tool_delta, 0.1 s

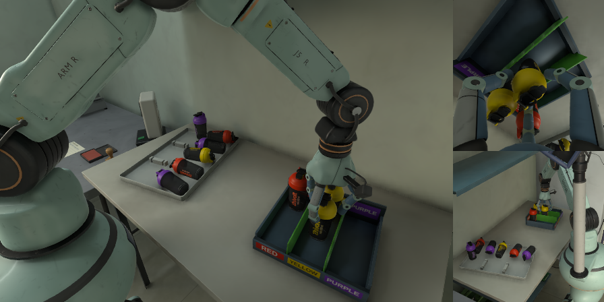R 201 411 419, 1 100 -1, -97 1 24, 60, tips 0 -37 146, 33 19 146, -34 19 146. Base. Camera 516, -3 51 86, 100 5 0

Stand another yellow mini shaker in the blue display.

R500500500500500500518t500491500i508505500m493504500 B500500500
